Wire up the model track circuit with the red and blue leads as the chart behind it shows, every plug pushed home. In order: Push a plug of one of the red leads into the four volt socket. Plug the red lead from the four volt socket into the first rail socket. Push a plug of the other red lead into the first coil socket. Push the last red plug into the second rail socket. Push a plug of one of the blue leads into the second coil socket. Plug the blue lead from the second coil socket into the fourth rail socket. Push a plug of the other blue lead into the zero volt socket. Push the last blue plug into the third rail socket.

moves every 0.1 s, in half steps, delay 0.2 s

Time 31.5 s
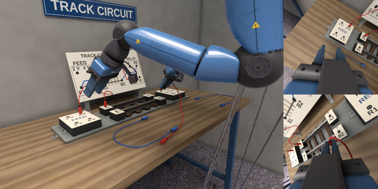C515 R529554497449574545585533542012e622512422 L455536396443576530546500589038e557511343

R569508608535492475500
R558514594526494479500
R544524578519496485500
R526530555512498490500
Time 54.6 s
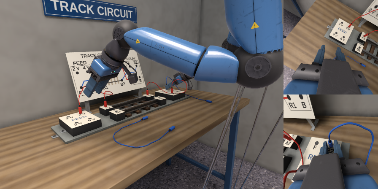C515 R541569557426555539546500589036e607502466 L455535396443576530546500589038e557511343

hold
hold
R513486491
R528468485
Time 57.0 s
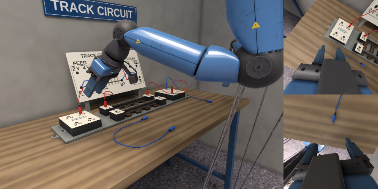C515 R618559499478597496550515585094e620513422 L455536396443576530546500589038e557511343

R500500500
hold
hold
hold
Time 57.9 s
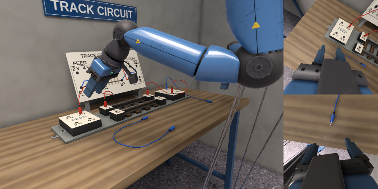C515 R615563501482598488556520580080e620512430 L455536396443576530546500589038e557511343

R466528528478528464500
R467528526479526461500
R467528526482522460500
R471526521481516462500
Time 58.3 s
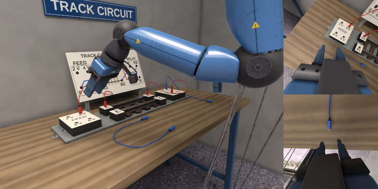C515 R608570507501596471576518563038e616510447 L455536396443576530546500589038e557511343

R476524517477512466500
R483528512479508474500
R487538507489504481500
R493538501497502487500
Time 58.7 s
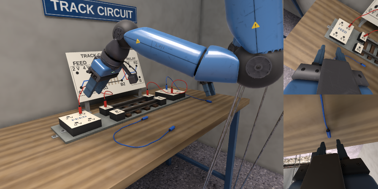C515 R602576512523586455586504552038e608501466 L455536396443576530546500589038e557511343

R499528497500502496462
R502516496
hold
hold
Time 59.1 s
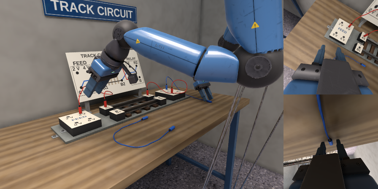C515 R601583512529582451587499550038e605497473 L455536396443576530546500589038e557511343

hold
hold
hold
hold
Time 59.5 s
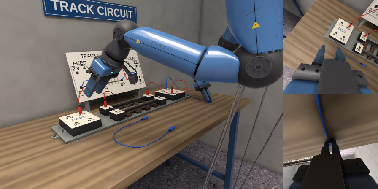C515 R601583512529583452587499550013e605497473 L455536396443576530546500589038e557511343

R500486500502500501500
R500470500504498502500
R500460500511496505500
R501452498519494507500
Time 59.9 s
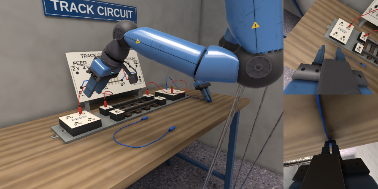C515 R601580512528584453586499551013e606500469 L455536396443576530546500589038e557511343

R499448497526492511500
R496448498533490514500
R492446498537490516500
R475436496537490516500
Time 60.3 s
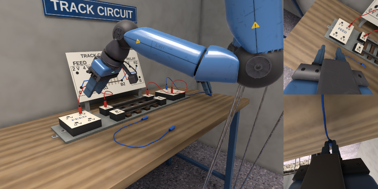C515 R600570512524592469584497554013e610506457 L455536396443576530546500589038e557511343

R456428494533488519500
R436438490524486519500
R420454489517486520500
R411470489521486524500
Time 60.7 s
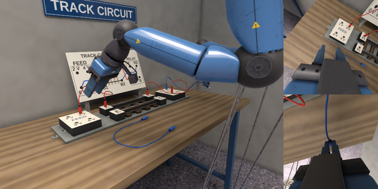C515 R591555510511599498579493561013e614511439 L455536396443576530546500589038e557511343

R407482489530486530500
R403486488537486534500
R403486488538486537500
R403486488537486538500
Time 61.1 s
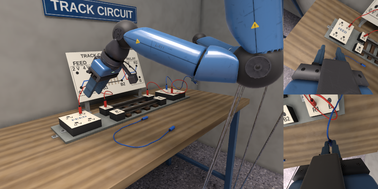C515 R571550508490598519573494568013e617512430 L455536396443576530546500589038e557511343

R403486489536486540500
R402486491533486541500
R402488491530488539500
R403498489524490537500
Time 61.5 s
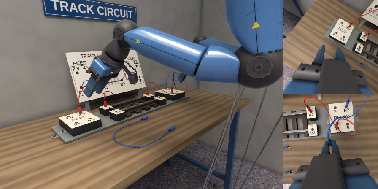C515 R549546505460582541567496574013e623512421 L455536396443576530546500589038e557511343

R406510491521490533500
R419528496520492528500
R438544498513494522500
R462550499506496514500
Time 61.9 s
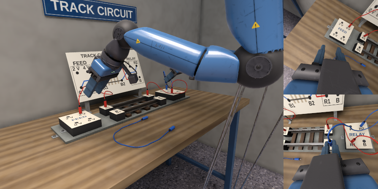C515 R529549504439562550562498578013e624512421 L455536396443576530546500589038e557511343

R483546503504498506500
R491536504
R496526503
R499518502
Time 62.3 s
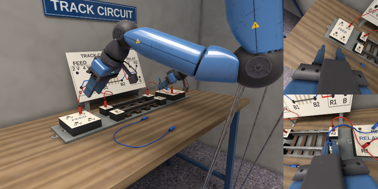C515 R523558504434556551561500579013e622513423 L455536396443576530546500589038e557511343

R500512500
R500508500
hold
hold
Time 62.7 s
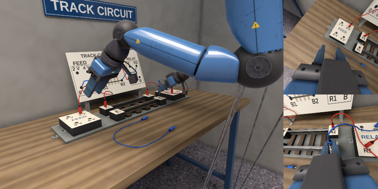C515 R523561504434556551561500579013e621513423 L455536396443576530546500589038e557511343

R500500500
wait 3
R500502500
R500508500
R500516500
R500522500
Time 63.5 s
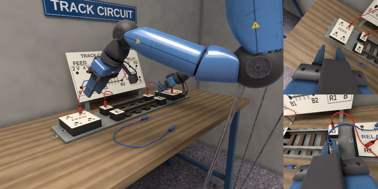C515 R523562504434556551561500579013e621513424 L455536396443576530546500589038e557511343

R497518501
R497512501
R500512500
R501518498
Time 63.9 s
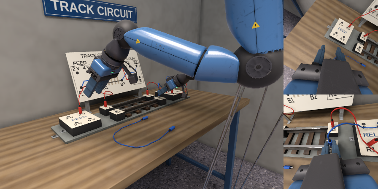C515 R523566504434556551561500579013e620513424 L455536396443576530546500589038e557510343

R500524500
R500522500
R500524500
R501530498
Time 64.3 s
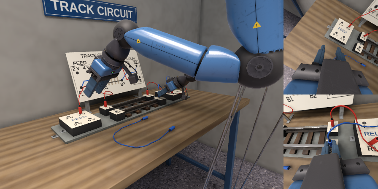C515 R523568504434555551561499579013e620512425 L455535396443576530546500589038e557510343

R501534498
R501538498
R501534498
hold
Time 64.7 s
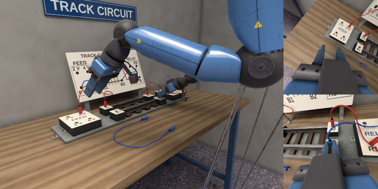C515 R523569504433553552561499579013e619512425 L456535396443576531546499589038e557510343

hold
R501514498
R501500498493500492526
R500496500
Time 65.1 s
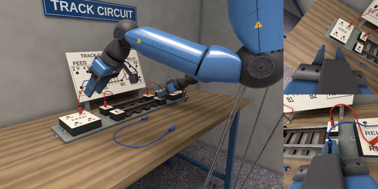C515 R523569504433553552561499579013e619513425 L455535396443576530546499589038e557511343

hold
R500496500
hold
hold
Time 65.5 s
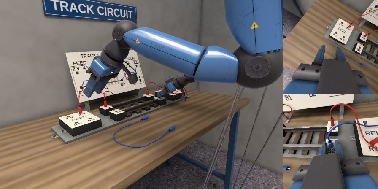C515 R523569504435556551561500579039e619513425 L455536396443576530546500589038e557511343

hold
hold
hold
R511486492 L513506515505498494500
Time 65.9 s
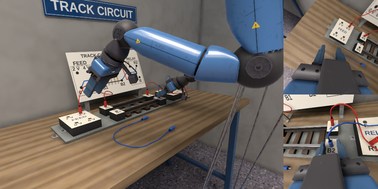C515 R523569504435556551561500579039e619513425 L455536396443576530546500589038e557511343

R522470482 L527514531509494487500
R531450473498504499500 L543522553515488474500
R541434471496508496500 L558528572524480461500
R555424483491514491500 L565534584528472445500
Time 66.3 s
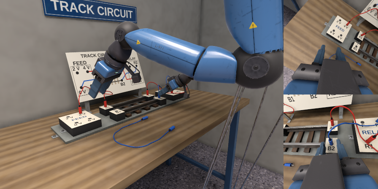C515 R527562501436557551562500578039e625512420 L461539403450580533541488590038e555511342

R570424499487520489500 L569536590527468433500
R584434511484522487500 L569534590522464428500
R595446516483524485500 L568532588515460425500
R596454519487524487500 L566530587507458423500
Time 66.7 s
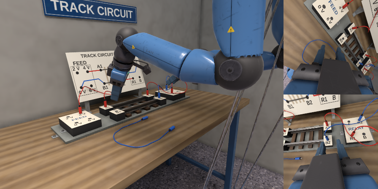C515 R543546499447566553572501569039e632511413 L476546422482589541505459591038e545512347

R591460519488520487500 L564534586498458423500
R572468516491514491500 L561546584490460426500
R552478512494508495500 L554558576487464433500
R530490508497504496500 L538566555485470445500
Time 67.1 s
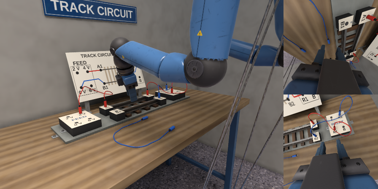C515 R562537503461575553581501558039e631511409 L490555441520589540455472585038e532512360

L522568531486478462500
L509552513491488478500
L501532503495494488500
L498516499498496495500
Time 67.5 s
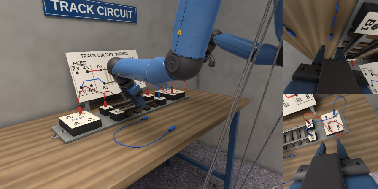C515 R565536504463576553582500557039e631510408 L496569450541584536436498577038e525510369

hold
hold
hold
hold
L506516505
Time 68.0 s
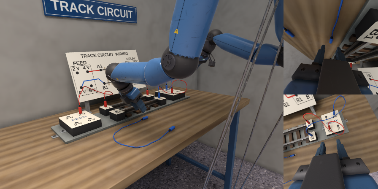C515 R565536504463576553582500557039e631510408 L496571450542583536435500576038e524509370

L513532511500498500500
L514542512500496500500
L514544512500496500500
L512536508
